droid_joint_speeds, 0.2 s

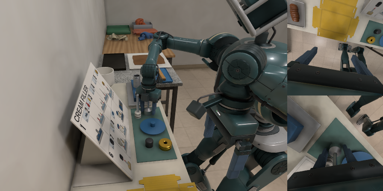R joints 94 38 -103 111 -91 79 17, 412 -130 25, 1 0 -100, -83 56 -1, 49. L joints 122 79 -91 120 -68 113 -135, 321 350 237, 0 -1 -100, 0 -100 1, 110. Torso joints 352. Base. Camera 531 646 567, -11 -86 -50, -99 12 0

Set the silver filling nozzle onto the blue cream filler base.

[0.00, 0.00, 0.00, 0.00, 0.00, 0.00, 0.00, 0.92, 0.00, 0.00, 0.00, 0.00, 0.00, 0.00, 0.00, 0.00, 0.000, 0.000, 0.000, 0.00]
